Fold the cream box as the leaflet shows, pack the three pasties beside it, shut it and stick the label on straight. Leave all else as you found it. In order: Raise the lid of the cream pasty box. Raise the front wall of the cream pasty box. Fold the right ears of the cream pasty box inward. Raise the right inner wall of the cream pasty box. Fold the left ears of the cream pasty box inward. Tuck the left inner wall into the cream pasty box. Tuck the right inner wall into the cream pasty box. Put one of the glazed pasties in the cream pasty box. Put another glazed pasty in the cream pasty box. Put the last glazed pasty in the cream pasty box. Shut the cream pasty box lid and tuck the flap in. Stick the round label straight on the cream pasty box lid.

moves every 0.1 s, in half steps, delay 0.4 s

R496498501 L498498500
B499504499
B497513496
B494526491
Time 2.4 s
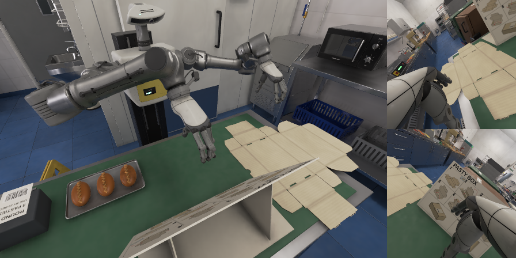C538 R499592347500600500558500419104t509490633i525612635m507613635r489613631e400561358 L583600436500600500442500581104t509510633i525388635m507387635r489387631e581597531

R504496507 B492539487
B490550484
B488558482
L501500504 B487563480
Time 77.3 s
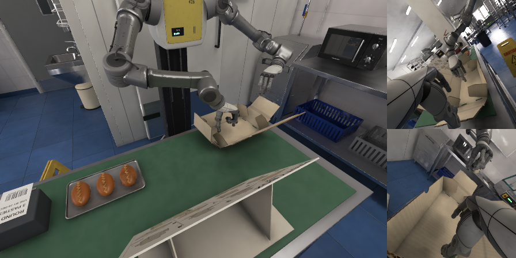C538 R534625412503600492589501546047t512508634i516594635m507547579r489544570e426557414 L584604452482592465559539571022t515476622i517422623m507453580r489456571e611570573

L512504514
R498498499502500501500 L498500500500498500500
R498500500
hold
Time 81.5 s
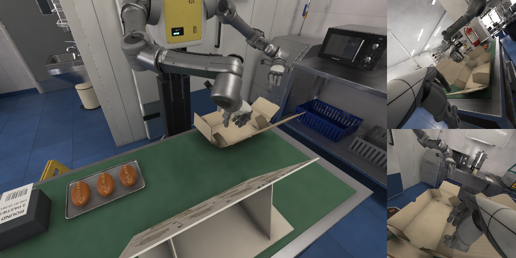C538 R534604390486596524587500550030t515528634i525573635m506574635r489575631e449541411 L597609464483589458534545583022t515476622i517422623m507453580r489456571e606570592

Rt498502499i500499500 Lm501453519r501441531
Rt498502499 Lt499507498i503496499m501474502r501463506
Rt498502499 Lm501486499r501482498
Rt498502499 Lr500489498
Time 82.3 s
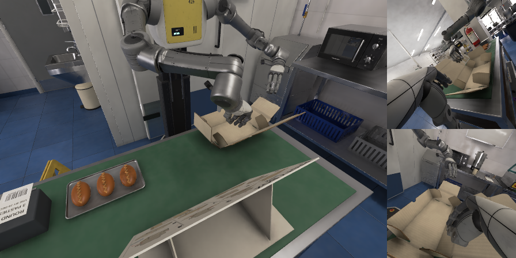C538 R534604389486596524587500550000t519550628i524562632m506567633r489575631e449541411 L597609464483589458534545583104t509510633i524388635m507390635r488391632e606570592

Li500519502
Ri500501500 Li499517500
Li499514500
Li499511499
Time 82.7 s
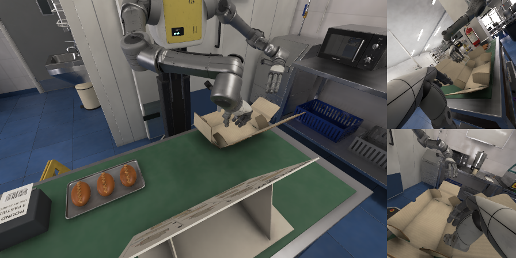C538 R534604390486596524587500550029t515528634i525573635m506574635r489575631e449541411 L597609464483589458534545583104t507522629i527399638m507379634r488379630e606570592

Li499508498
hold
Li499505498
hold
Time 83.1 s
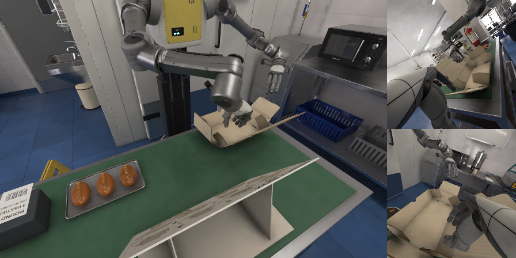C538 R534604390486596524587500550031t515527634i525574635m506574635r489575631e449541411 L597609464483589458534545583104t507523628i526420639m507378634r487379629e606570592

hold
R467520494r500498500 L494514501498488500500
R443542486t501508498i499496499m500497499e471518499 L490528501496478501500
R442556492t500501500i500499500m500498500e474524503 L486536502496472499500
R463552501t500505500i500498500m500498500r500499500e491524506 L485534500496472499500
R482552511t501514496i499492498m500496498 L488536501494472500500
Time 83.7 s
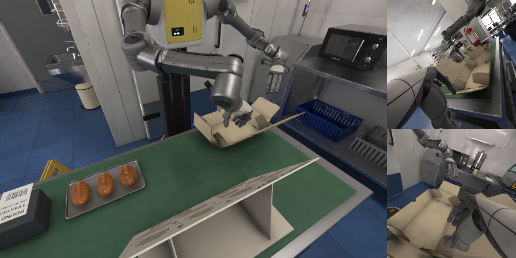C538 R534604390486596524587500550031t515527634i525574635m506574635r489575631e449541411 L597609464483589458534545583103t507523628i525429636m507378634r487379629e606570592

R491548513t500499500i500501500m500499500 L492536500494472500500
R495530512t499494501i500502501m500501501 L494524501496480499500
hold
hold
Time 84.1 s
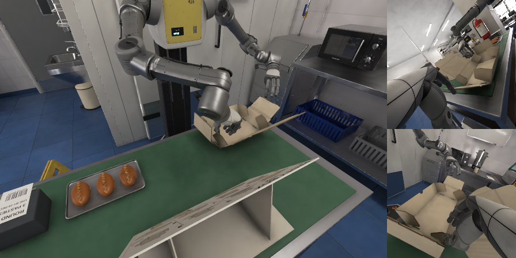C538 R524614388486596524587500550026t515530634i525573635m506572635r489573631e443546411 L596615464490588454519547586103t507523628i525429636m507378634r487379629e594582595

L498498500500500500500
L498498500
hold
hold
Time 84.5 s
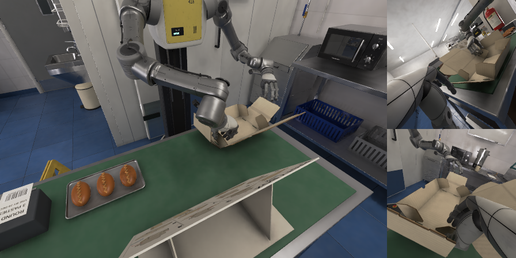C538 R523621390486596524587500550026t515530634i524572635m506572636r489573631e443549412 L595620464496587450508550586103t507523628i525429636m507378634r487379629e580593595

hold
hold
R497498503
hold
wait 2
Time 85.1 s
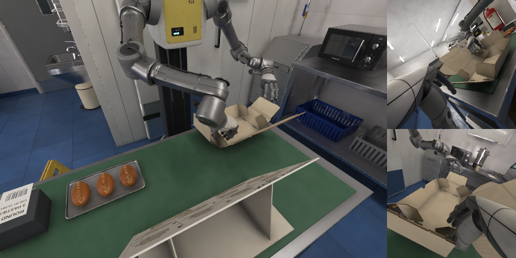C538 R523621390486596524587500550027t515529634i524572636m506572636r489573631e443549412 L595620464496587450508550586103t507523628i525429636m507378634r487379629e580593595

Rt500503500i500496500m500496500r500496500
Rt501505501i500495500m500494500r500495500
Ri500494500r500495500
Rt501504500i500494500m500494500r500495500
Rt501506500i500494500m500494500r500495500
Rt501506500i500494500m500494500r500495500
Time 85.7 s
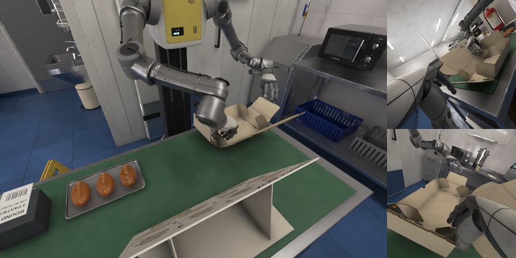C538 R523621390486596524587500550024t515530634i524570636m506570636r489571631e443549412 L595620464496587450508550586103t507523628i525429636m507378634r487379629e580593595

Rt501505500i500494500m500494500r500495500
Rt501506500i500494500m500494500r500495500
Rt501506500i500494500r500495500
Rt501505498i500497498m500498498r500494500
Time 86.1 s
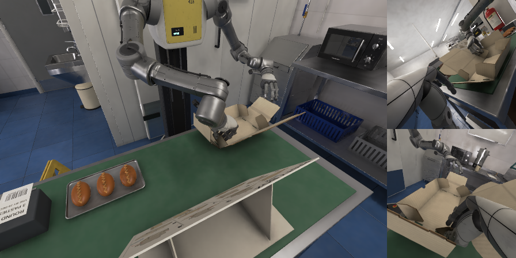C538 R523621390486596524587500550010t516537635i524563636m506562636r489564631e443549412 L595620464496587450508550586103t507523628i525429636m507378634r487379629e580593595

R496498501t502515494i499492496m500495497r500493499
R496498501t503525488i497488493m499492495r500495498
Rt503528487i497486493m499492496r500495498
Rt503527488i497485493m499492496
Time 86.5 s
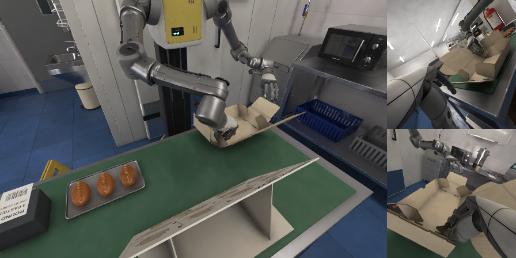C538 R523621390486596524587500550000t517541636i525557636m507558637r489559632e443549412 L595620464496587450508550586103t507523628i525429636m507378634r487379629e580593595

Rt502526488i497484493
Rt502526488
Rt502526488
Rt502526488
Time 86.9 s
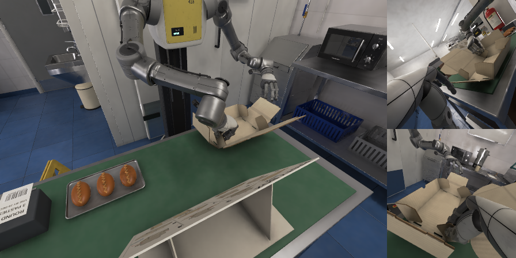C538 R523621390486596524587500550000t517543634i525557635m506556635r489555631e443549412 L595620464496587450508550586103t507523628i525429636m507378634r487379629e580593595

Rt502526488
Rt502526489
Rt502526489
R494498508493500496500t502526489
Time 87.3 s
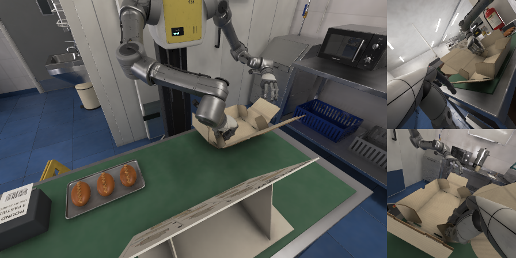C538 R523621390486596524587500550000t517543634i524557635m506556635r489555631e443549412 L595620464496587450508550586103t507523628i525429636m507378634r487379629e580593595

R489502515479500489500t502526488
R484504525469500483500t502526488
R480504528464500480500t501526488r500496498
R484504525473500482500t501526488e430504501 Le520488499
R491502515487500489500t501526489 Le551462506
Rt501526489 Le570442507
